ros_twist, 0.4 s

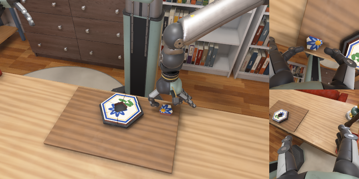R 460 -330 270, 61 46 -64, 60 -80 0, 126, tips 0 -75 145, 23 74 147, 0 74 147, -23 74 147. L 445 320 49, -1 2 -100, 44 -90 -2, 53, tips 0 36 132, 23 -102 129, 0 -34 134, -23 -98 133. Base. Camera 1019 418 693, -66 -27 -70, -37 93 0

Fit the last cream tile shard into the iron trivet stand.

right_twist: {linear: {x: 0.000, y: 0.000, z: 0.000}, angular: {x: 0.00, y: 0.00, z: 0.00}}
right_gripper: {position: 0.126}
right_thumb: {thumb_x: 0.000, thumb_y: 0.000, thumb_z: 0.000}
right_index: {index_x: 0.000, index_y: 0.000, index_z: 0.000}
right_middle: {middle_x: 0.000, middle_y: 0.000, middle_z: 0.000}
right_ring: {ring_x: 0.000, ring_y: 0.000, ring_z: 0.000}
left_twist: {linear: {x: 0.007, y: 0.005, z: -0.002}, angular: {x: 0.02, y: 0.01, z: 0.08}}
left_gripper: {position: 0.053}
left_thumb: {thumb_x: 0.000, thumb_y: 0.000, thumb_z: 0.000}
left_index: {index_x: 0.000, index_y: 0.000, index_z: 0.000}
left_middle: {middle_x: 0.000, middle_y: 0.000, middle_z: 0.000}
left_ring: {ring_x: 0.000, ring_y: 0.000, ring_z: 0.000}
cmd_vel: {linear: {x: 0.000, y: 0.000}, angular: {z: 0.000}}
